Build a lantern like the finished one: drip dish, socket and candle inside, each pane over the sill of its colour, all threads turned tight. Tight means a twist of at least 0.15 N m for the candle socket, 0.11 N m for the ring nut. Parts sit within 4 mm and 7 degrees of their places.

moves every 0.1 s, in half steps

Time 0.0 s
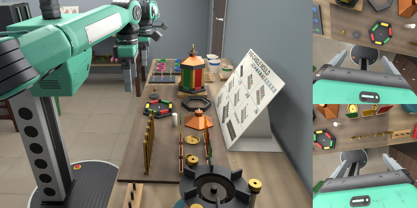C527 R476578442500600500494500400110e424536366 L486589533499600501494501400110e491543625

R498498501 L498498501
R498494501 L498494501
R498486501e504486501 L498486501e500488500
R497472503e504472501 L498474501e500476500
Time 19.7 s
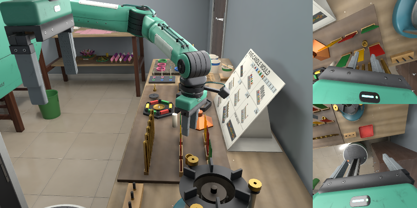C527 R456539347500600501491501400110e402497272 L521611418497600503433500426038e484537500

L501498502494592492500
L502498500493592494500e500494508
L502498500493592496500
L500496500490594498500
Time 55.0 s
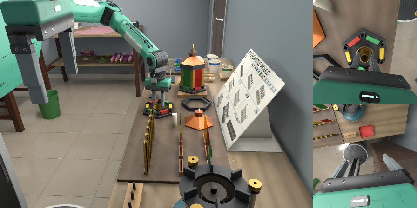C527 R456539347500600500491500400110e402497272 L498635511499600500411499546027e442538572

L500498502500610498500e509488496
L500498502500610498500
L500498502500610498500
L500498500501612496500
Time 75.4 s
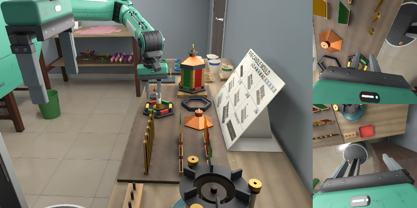C527 R456539347500600500491500400110e402497272 L493607471500600501400500500031e459533558

L484500401498518500500e557514428
L489502429498512500500
L493502461500508500500
L496500484
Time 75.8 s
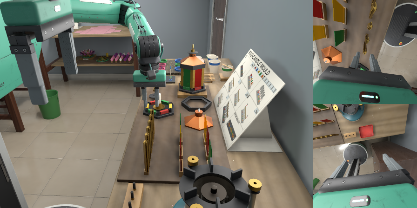C527 R456539347500600501491500400110e402497272 L491607457500600501400500509031e468535546

L497498497
hold
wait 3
L500500502
L499500504
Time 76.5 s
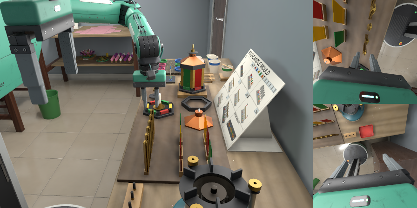C527 R456539347500600501491501400110e402497272 L491607457500600500400500509031e469535545

hold
hold
hold
L498502500
L498508500
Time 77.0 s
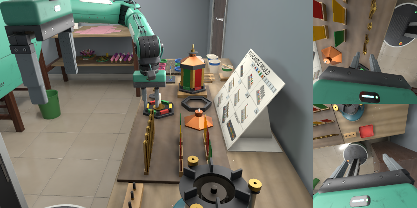C527 R456539347500600501491500400110e402497272 L491608457500600500400500509031e468535545

L498520500500502500500
L498532500
L498538500
L500538502
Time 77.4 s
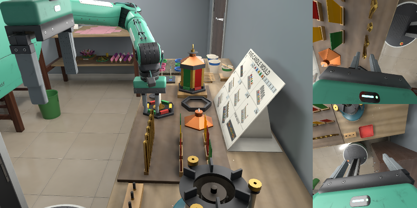C527 R456539347500600501491500400110e402497272 L491614457500600501401500510031e468539544

L500526502
L498512501498500500470
L498504501
hold
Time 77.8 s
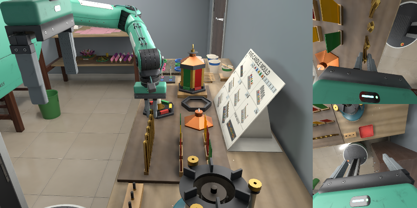C527 R456539347500600501491500400110e402497272 L491618457500600500401500510013e468541544

hold
hold
L500490502
L498478501
L498458501500496498500
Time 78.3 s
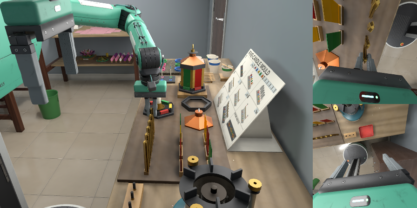C527 R456539347500600501491500400110e402497272 L491616457500600500401500510013e468540545

L499442506500492498500e502468507
L502446517500476500500
L506462526500456502500
L511480538500436502500
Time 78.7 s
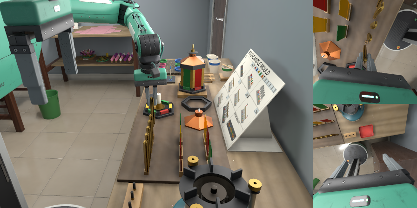C527 R456539347500600501491501400110e402497272 L492606460500600500400500492013e467535548

L515492547500420500500
L515498553500412500500e473502532
L515500553498408500500e473496532
L515500553498408500500
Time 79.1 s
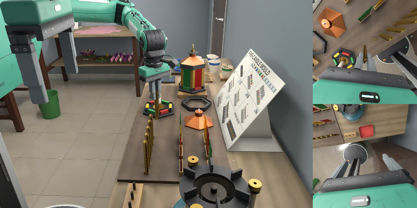C527 R456539347500600501491500400110e402497272 L496605470500600500425500434013e461535555

L515498553500408500500
L515496553500410500500
L515498553498410500500
L515498553498408500500
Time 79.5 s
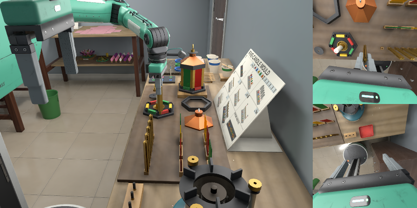C527 R456539347500600501491500400110e402497272 L500605482500600500484500401013e454536562

L515498553500408502500e476498523
L518498552500408502500e478492521
L518498552500408500500
L516498551500410500500
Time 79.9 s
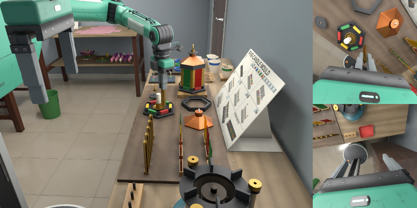C527 R456539347500600501491500400110e402497272 L504605493500600500552500414013e449535567

L516498551498410500500
L515498553498408500500
L515498553500408500500e482496514
L516498551500410500500e484492513
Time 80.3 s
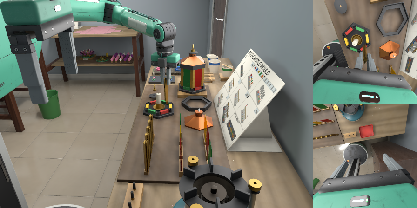C527 R456539347500600500491500400110e402497272 L507605505500600500594500466013e444535571

L516498550500410500500
L513502547500418500500
L510506542500428500500
L507512529500448500500
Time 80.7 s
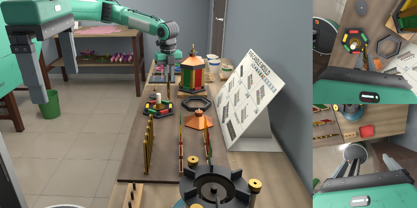C527 R456539347500600500491500400110e402497272 L511606515500600500596500527013e440535573

L504514516500470498500
L502510507500486498500
L499504504
hold
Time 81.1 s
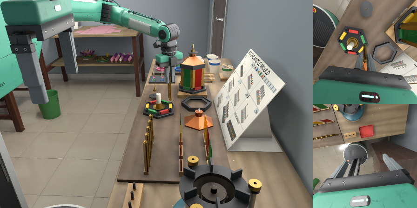C527 R456539347500600500491500400110e402497272 L512609517500600500591500541013e439536574

L496498499500500500500
hold
L498498500
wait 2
L499498498
hold
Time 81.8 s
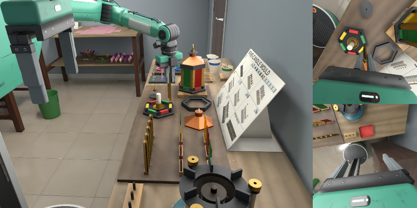C527 R456539347500600500491500400110e402497272 L512609517500600500591500541013e439536574

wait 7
L498498500
L499502496
L499504496
L499506498
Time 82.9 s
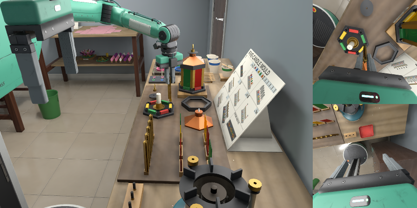C527 R456539347500600500491500400110e402497272 L512610517500600500591500541013e440536573

L498508500
L498510500
L498508500
L498508500
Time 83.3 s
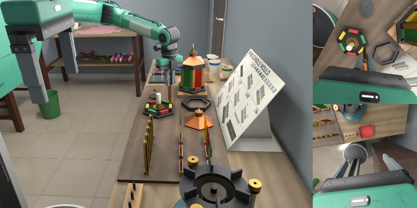C527 R456539347500600500491500400110e402497272 L512612517500600500591500541013e440537573

L498510500
L498510500
L498506500
L499504498
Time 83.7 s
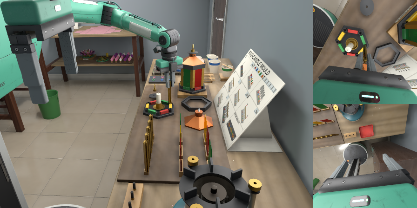C527 R456539347500600500491500400110e402497272 L512615517500600500591500541013e440538573

hold
hold
L498500500
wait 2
L498500500498500500513
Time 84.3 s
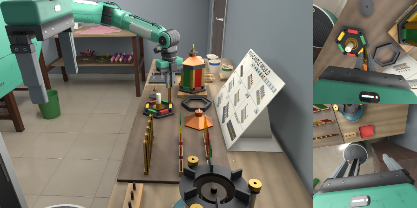C527 R456539347500600500491500400110e402497272 L512615517500600501591500541013e441538572

hold
hold
hold
L498494500
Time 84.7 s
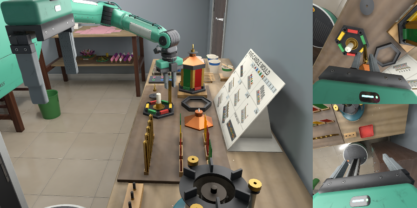C527 R456539347500600500491500400110e402497272 L512615516500600500591500541026e440538573

L498486500e504490499
L498466500
L496444499
L495438495500508500500
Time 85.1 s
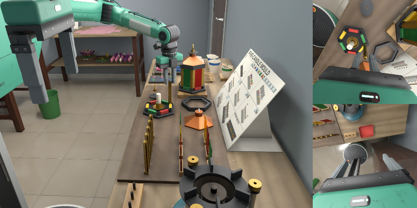C527 R456539347500600500491500400110e402497272 L512608516500600500591500541026e440535573

L493450488500520500500
L490468475500540500504
L484486459502562500500
L483496446502578500500e525502484
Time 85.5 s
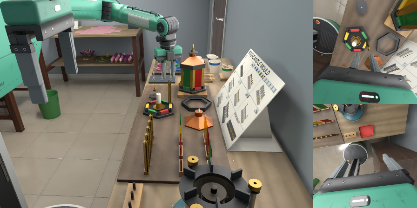C527 R456539347500600500491500400110e402497272 L510601511500600500599500513030e441534573

L480500439500588500500e527498482
L479498437500592498500
L478498439500594498500
L478498439502594500500
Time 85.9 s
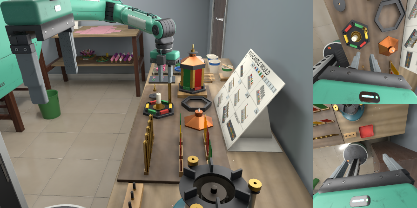C527 R456539347500600500491500400110e402497272 L506601498501600500585499447030e447534569

L478498439502592500500
L478498439500594500500e534498471
L478498439500594500500
L478498439500594500500
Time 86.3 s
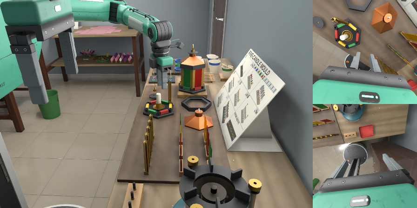C527 R456539347500600500491500400110e402497272 L502601484500600500530500405030e453534563

L478498439500592500500
L478498439500592500500e536500462
L480500439500592498500e537496460
L480498439500592498500e535498461
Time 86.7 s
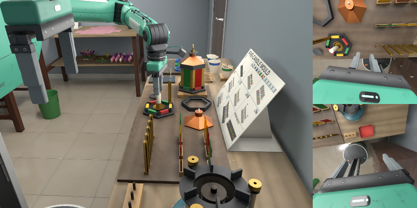C527 R456539347500600500491500400110e402497272 L498601471500600500462500408030e461534556

L478498441500594500500e536498455
L480498441500592500500
L478500441500592498500
L479504443500588498500
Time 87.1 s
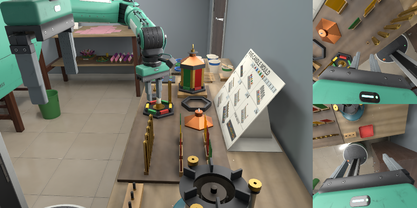C527 R456539347500600500491500400110e402497272 L493601457500600500411500454030e468534546

L481508446500584500500
L484516457500568500500
L487524470500548500500e516508469
L492524483500528500500e511502480
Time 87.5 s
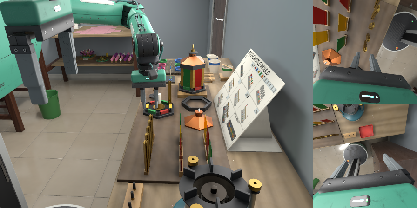C527 R456539347500600501491500400110e402497272 L490605448500600500400500504030e473536538

L498514493e504504491
L498506500500502500500
hold
hold
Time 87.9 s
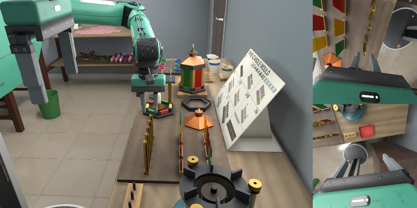C527 R456539347500600501491501400110e402497272 L490607446499600500400499509030e473536537

hold
hold
hold
L497498503
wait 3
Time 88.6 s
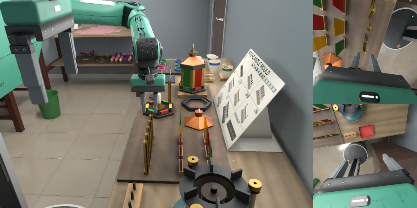C527 R456539347500600501491501400110e402497272 L490607447500600500400500509030e473536537

L500502502
L500508502500502498500
L498522501
L498534500
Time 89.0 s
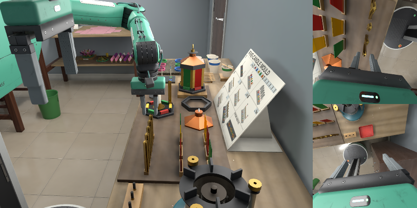C527 R456539347500600501491501400110e402497272 L490611447500600500401500510030e473538537

L500540500
L500540502
L497526503
L498512501498500500470
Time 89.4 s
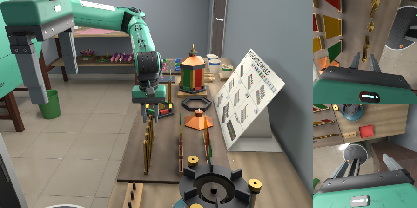C527 R456539347500600501491501400110e402497272 L490618447500600500401500510029e473542536

L498504501
hold
hold
L500498502
L500492502
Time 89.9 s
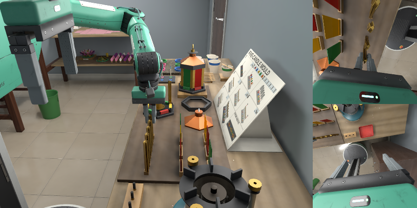C527 R456539347500600501491501400110e402497272 L490618447500600500401500510013e473542536

L500480502
L499454506500502500500
L499430514500508500500
L500412533500520500500e492448533
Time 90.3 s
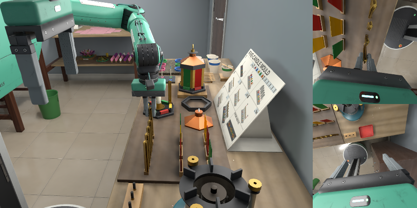C527 R456539347500600501491501400110e402497272 L490609448500600500401500513013e472538538

L504402557500532500500e478440554
L507404586500546498500e459442574
L510414608500558498500e441448586
L511440618502566500500e433462584
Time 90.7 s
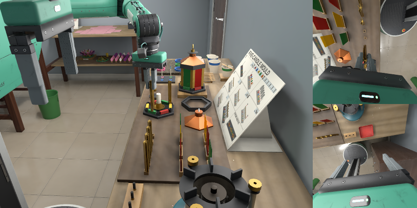C527 R456539347500600501491501400110e402497272 L492589465501600499410501544013e464526554

L511466620502568500500e426476580
L513486619502568499500e424490572
L513494619502568499500e424494563
L513506621502568500500e423498559
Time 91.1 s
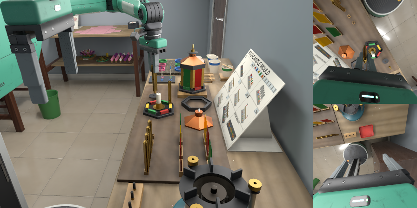C527 R456539347500600501491501400110e402497272 L495585491500600500444500583013e447522570

L511512618500568500500e426500549
L512530615500566498500e432506541
L513548611502564499500e445510529
L512566592502554499500e462512519
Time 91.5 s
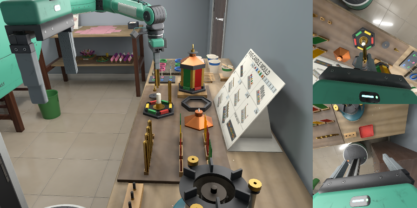C527 R456539347500600500491500400110e402497272 L498592516500600499489501599013e431523580

L508576568500540498500
L504570540500524498500
L500556516502512499500
L499534504
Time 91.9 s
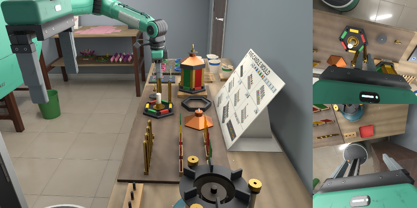C527 R456539347500600500491500400110e402497272 L500607526500600500510500600013e428526581

L498516500500500500500
hold
hold
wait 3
L499498498
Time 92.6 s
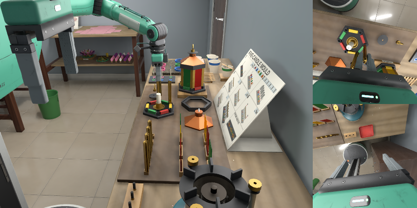C527 R456539347500600500491500400110e402497272 L500609526500600500510500600013e429527581

L499498496
hold
hold
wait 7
L496502501500502500500
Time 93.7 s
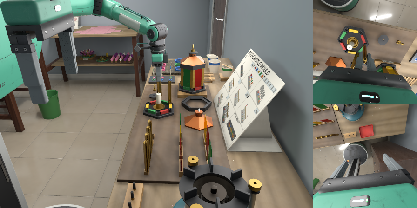C527 R456539347500600500491500400110e402497272 L500609526500600500510500600013e429527580

L496504501
L498506500
L498508500
L498508500
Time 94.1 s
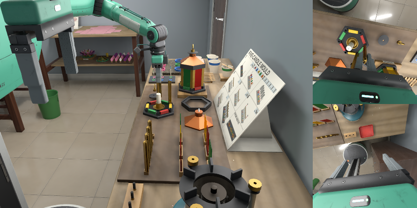C527 R456539347500600500491500400110e402497272 L500611526500600500511500599013e429527580

L499508498
L499508498
L498508500
L498508500
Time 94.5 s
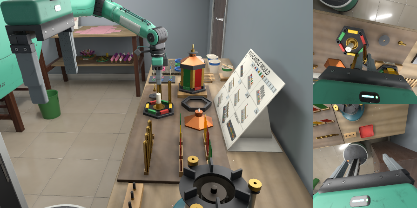C527 R456539347500600500491500400110e402497272 L500613526500600500511500599013e430528580

L498506500
L498504500
hold
hold
L498498500
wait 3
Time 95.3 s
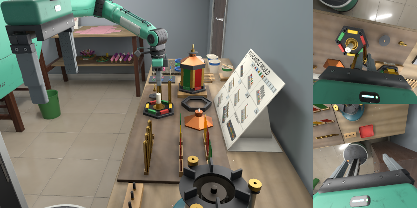C527 R456539347500600500491500400110e402497272 L500615526500600500511500599013e430528580

L498498500500500500513
hold
hold
hold
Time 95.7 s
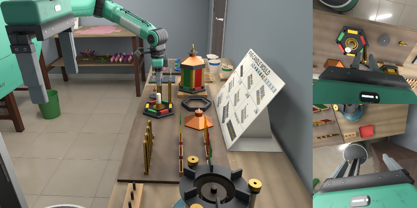C527 R456539347500600500491500400110e402497272 L500615526500600500511500599026e430528580

L498496500
L498488501
L498472501
L496448499
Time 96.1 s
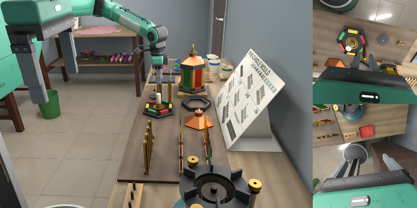C527 R456539347500600500491500400110e402497272 L500611526500600500510500599026e429528580

L494436490500496500504
L494446474500486500500
L492468449500474500500
L490484417500460500500
